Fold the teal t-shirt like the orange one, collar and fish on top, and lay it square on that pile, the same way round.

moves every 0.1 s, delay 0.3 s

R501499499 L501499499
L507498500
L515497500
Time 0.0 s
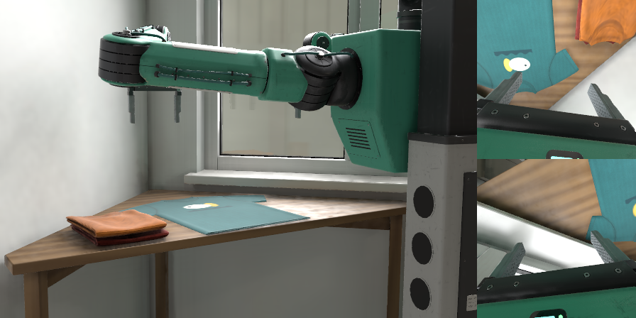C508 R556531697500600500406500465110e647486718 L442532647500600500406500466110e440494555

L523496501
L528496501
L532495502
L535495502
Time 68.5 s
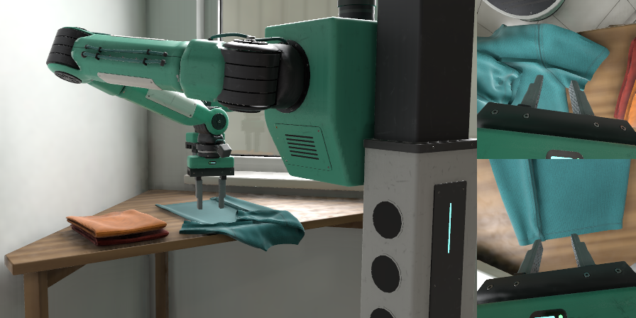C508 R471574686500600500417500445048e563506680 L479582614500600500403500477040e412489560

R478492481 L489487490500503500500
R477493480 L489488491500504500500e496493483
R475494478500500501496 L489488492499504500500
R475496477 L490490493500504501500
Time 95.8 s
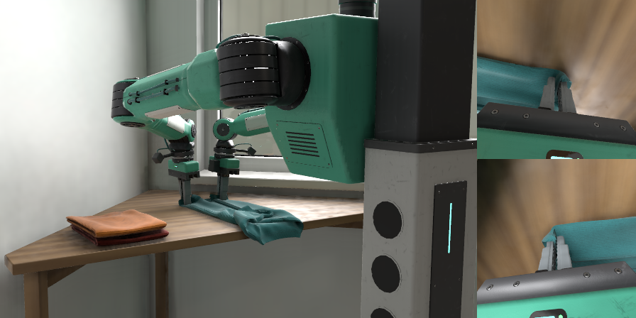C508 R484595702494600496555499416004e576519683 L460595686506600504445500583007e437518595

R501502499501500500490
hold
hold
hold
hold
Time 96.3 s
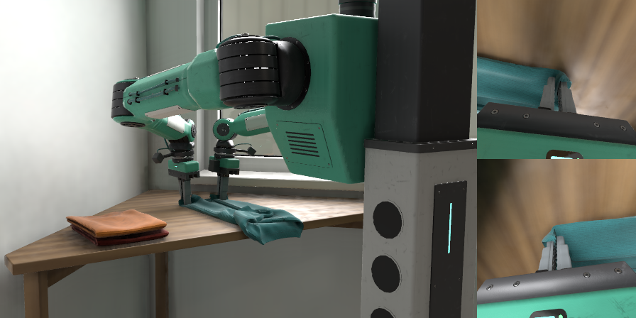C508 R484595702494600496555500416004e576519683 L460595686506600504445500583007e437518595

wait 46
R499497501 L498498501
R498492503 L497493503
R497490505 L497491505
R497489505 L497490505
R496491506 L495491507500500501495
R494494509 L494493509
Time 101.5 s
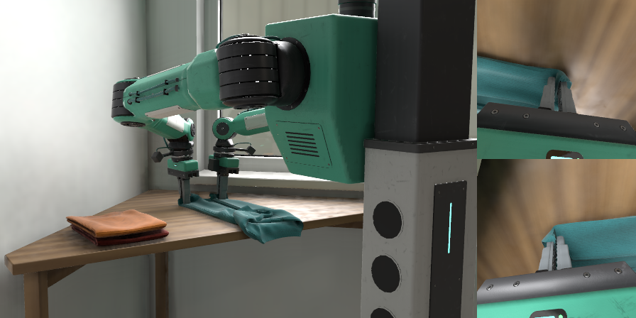C508 R484594703494600496555500416004e576518683 L459594687506600504445500583007e438517595

R493496511 L492495511
R492496512 L491496512
R493495510 L493495510
R496494506 L496494506
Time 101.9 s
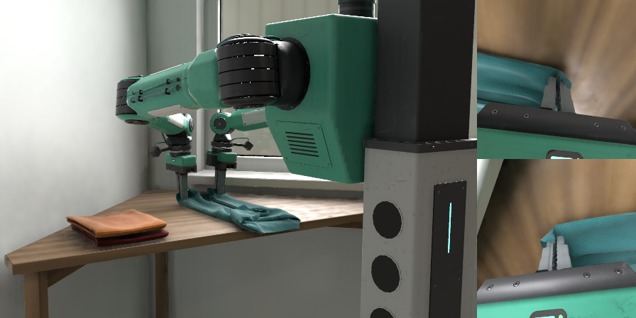C508 R481591707494600496555500417004e572517682 L457591691506600504445500583004e441516598

R500489501 L499489501
R502484496 L502484496
R505478492e506488504 L504478491e491487495
R507474489e509485505 L507475488e489485495
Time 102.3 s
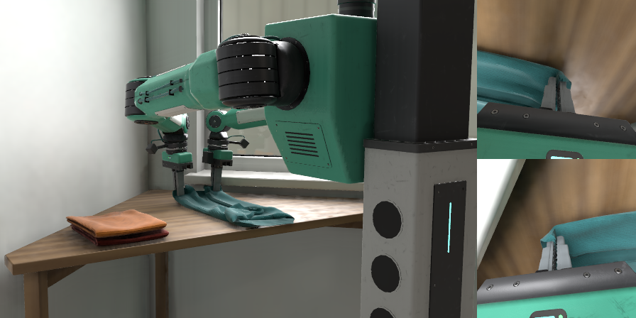C508 R479589711494600496555500416004e569516681 L454589695506600504445500583004e444516600

R508473487e511486505 L508473487e489485493
R508474486499500500500e511489505 L509475486e490488491
R509478485e511490504 L508477485e489489491
R509480484 L510480484e490489491
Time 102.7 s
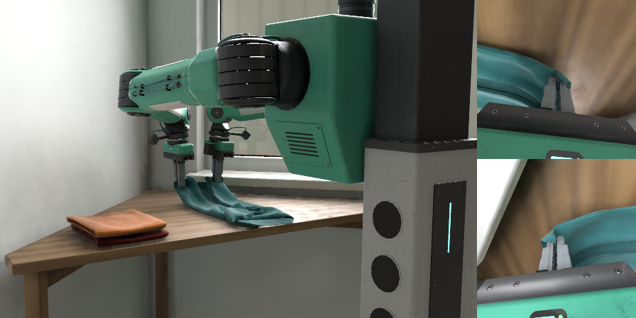C508 R481580708494600497555501416004e574510684 L456580692505600504445499583004e439509597

R510482482 L511481483
R512481481 L512483481
R513483480 L512484479
R513485479 L512484478
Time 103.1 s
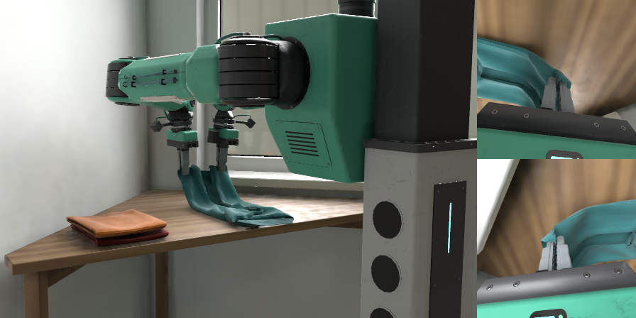C508 R484571701494600496555500416004e580505686 L460571686505600504445499583004e433503592

R513487478 L513486478
R513488478 L513489478
R513490478 L514491478e493494492
R513492478e511495502 L514492478e493494491
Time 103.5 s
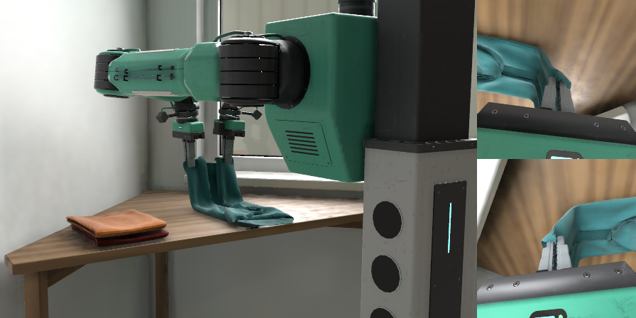C508 R490565693494600496555500416004e587502688 L465565677505600504445499583004e428500587

R513493477 L514493478e493496491
R514493477 L514493477e493497491
R514495476 L515494477e494497492
R515495477 L515495477e494498492
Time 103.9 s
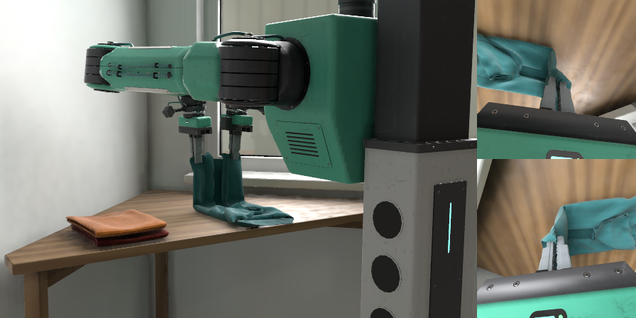C508 R495561684494600496555500416004e593500688 L470561668505600504445499583004e424497582

R515496476 L515496476e495497493
R514497477 L514497477
R509499485 L509499485
R503499494 L503499494
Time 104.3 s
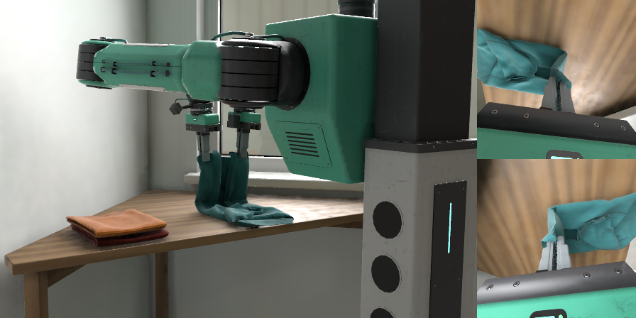C508 R501559675494600496555500416004e598499689 L477559659505600504445499583004e421495578

hold
hold
L501499499
hold
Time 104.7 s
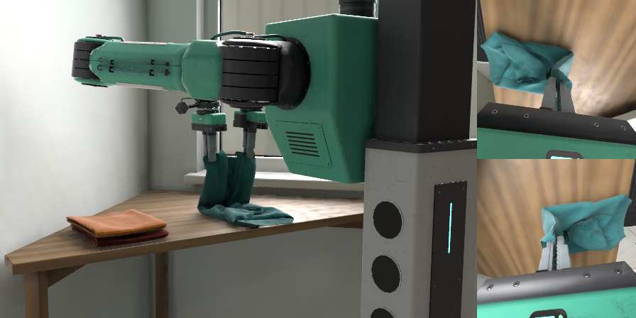C508 R504559670494600496555500416004e600499689 L479559654506600504445500583004e420495577

hold
hold
hold
hold
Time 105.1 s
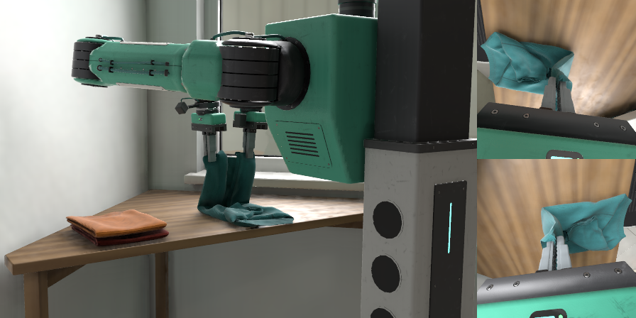C508 R504559670494600496555500416004e600499689 L480559654506600504445500583004e420495577

R506500490 L506500490
R511501481 L511501482
R514502477 L514502477
R513503478 L514503477
R513505479 L513505479
R512506480 L512506480e498501497
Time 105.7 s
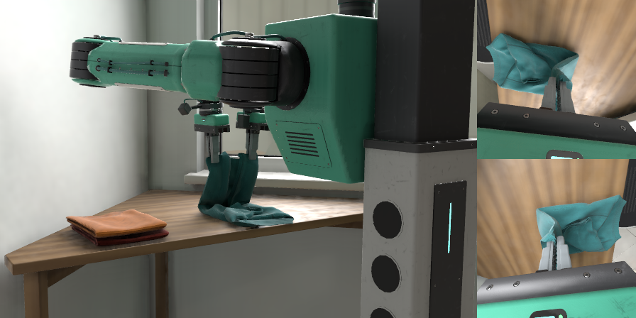C508 R508559664494600496555500416004e602499689 L483559648505600504445499583004e419495575

R512506480e504501500 L512506480e498500497
R512507480 L512507480
R512509480 L512510480
R512513480 L512513480
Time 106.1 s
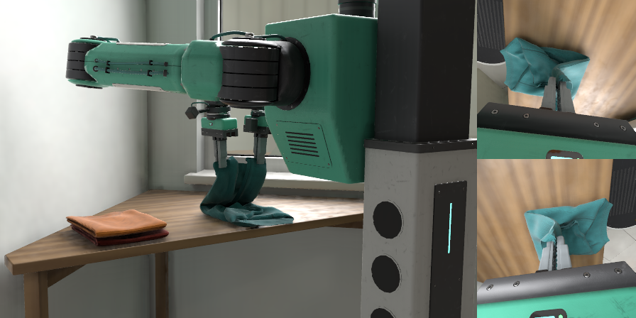C508 R513562656494600496555500416004e604500689 L488562640505600504445500583004e418496574

R511516480 L512516480
R511519481 L512518481
R510520483 L510520483
R509520486 L509520485
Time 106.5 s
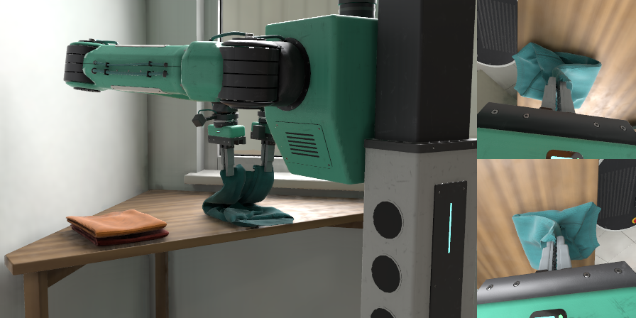C508 R518567648494600496555500416004e605503689 L493568632506600504445500583004e417499573

R507519488 L507519488
R505518490 L505518490
R504517492e498507499 L504517492e500508502
R504517493 L504517493
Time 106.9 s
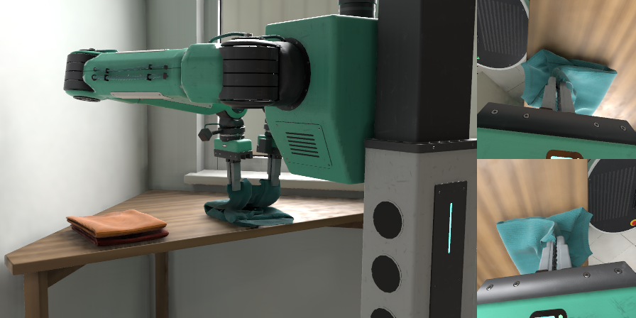C508 R522576642494600496555499416004e606508689 L497576626506600504445500583004e417504573

R503516494 L503516494
R502516496 L502516496
R501510498 L501509498
hold
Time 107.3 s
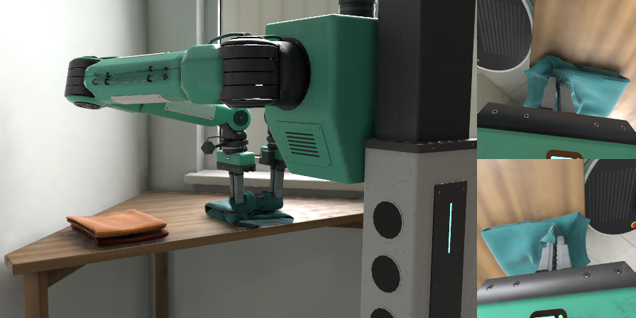C508 R523584639494600496555499417004e605512689 L498584623506600504445500583004e418508574

L500499499
hold
R501499499500500500514 L500500499500500500514
L501500499
R501500498501500500513 L502500498500500500526
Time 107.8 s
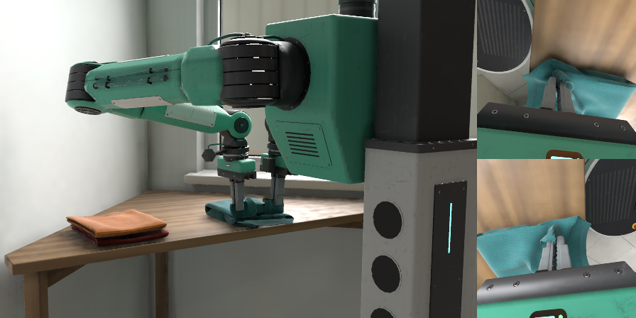C508 R523586639494600496555499416004e605514689 L499586623506600504445500583004e418509574

R502500496 L502500496
R503500494500500500513 L503499494500500500538
R505499493 L504499493
R506499491500500500512 L506499492500500500520
